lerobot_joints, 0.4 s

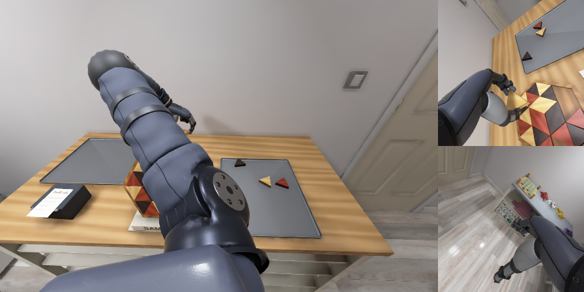R joints 97 38 -56 89 -114 103 -139, 598 -216 414, 0 0 -100, 100 0 0, 96, tips 15 -12 123, 21 106 124, 4 106 125, -13 107 122, -28 104 102. L joints 47 131 -109 63 5 68 76, 23 757 189, 0 0 -100, -100 -1 0, 36, tips 15 -22 124, 24 -73 125, 6 -73 125, -10 -43 56, -22 -42 51. Torso joints 711. Base. Head 80 37. Camera 66 86 597, 14 78 -61, 98 -18 0
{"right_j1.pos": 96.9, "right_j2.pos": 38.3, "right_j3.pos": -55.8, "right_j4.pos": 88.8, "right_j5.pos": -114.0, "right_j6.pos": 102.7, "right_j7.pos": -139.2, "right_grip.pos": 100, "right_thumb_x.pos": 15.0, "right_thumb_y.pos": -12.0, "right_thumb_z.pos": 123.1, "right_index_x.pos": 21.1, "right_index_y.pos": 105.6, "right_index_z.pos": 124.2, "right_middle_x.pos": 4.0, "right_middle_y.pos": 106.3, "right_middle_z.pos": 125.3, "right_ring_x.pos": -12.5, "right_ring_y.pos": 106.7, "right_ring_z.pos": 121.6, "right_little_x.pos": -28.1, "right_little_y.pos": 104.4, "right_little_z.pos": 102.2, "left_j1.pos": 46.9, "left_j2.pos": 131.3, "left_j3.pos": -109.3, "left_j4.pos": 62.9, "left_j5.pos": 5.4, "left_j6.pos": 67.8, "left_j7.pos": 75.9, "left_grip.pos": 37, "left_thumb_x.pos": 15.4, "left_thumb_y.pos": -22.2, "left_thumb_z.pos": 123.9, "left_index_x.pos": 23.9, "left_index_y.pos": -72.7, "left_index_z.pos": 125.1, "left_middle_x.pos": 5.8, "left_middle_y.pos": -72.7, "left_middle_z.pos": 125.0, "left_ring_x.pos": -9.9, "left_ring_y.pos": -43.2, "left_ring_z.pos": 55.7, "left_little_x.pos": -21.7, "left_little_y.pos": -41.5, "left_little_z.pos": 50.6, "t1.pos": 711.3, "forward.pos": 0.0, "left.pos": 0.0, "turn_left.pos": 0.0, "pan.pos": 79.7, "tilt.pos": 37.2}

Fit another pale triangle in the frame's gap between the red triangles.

{"right_j1.pos": 96.9, "right_j2.pos": 38.2, "right_j3.pos": -55.9, "right_j4.pos": 88.8, "right_j5.pos": -114.1, "right_j6.pos": 102.7, "right_j7.pos": -139.2, "right_grip.pos": 100, "right_thumb_x.pos": 14.9, "right_thumb_y.pos": -12.0, "right_thumb_z.pos": 123.1, "right_index_x.pos": 21.1, "right_index_y.pos": 105.6, "right_index_z.pos": 124.3, "right_middle_x.pos": 3.9, "right_middle_y.pos": 106.3, "right_middle_z.pos": 125.3, "right_ring_x.pos": -12.6, "right_ring_y.pos": 106.7, "right_ring_z.pos": 121.6, "right_little_x.pos": -28.2, "right_little_y.pos": 104.3, "right_little_z.pos": 102.2, "left_j1.pos": 61.5, "left_j2.pos": 133.0, "left_j3.pos": -126.8, "left_j4.pos": 57.3, "left_j5.pos": 6.4, "left_j6.pos": 65.8, "left_j7.pos": 71.5, "left_grip.pos": 21, "left_thumb_x.pos": 16.1, "left_thumb_y.pos": -31.2, "left_thumb_z.pos": 122.5, "left_index_x.pos": 23.1, "left_index_y.pos": -67.4, "left_index_z.pos": 124.1, "left_middle_x.pos": 5.9, "left_middle_y.pos": -68.4, "left_middle_z.pos": 123.6, "left_ring_x.pos": -10.2, "left_ring_y.pos": -42.6, "left_ring_z.pos": 56.0, "left_little_x.pos": -21.2, "left_little_y.pos": -41.1, "left_little_z.pos": 51.5, "t1.pos": 711.3, "forward.pos": 0.0, "left.pos": 0.0, "turn_left.pos": 0.0, "pan.pos": 79.7, "tilt.pos": 37.2}
